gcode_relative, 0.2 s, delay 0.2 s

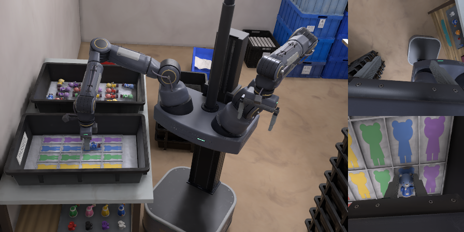R 464 -369 34, -2 -2 -100, -80 -60 2, 30. L 301 300 375, 0 0 -100, 0 -100 0, 110. Base. Camera 1458 532 1184, -73 -35 -59, -50 86 9

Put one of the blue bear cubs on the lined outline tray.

T1 G91 G1 X0.0 Y0.0 Z0.0 A0.0 B0.0 C0.0 S45.1
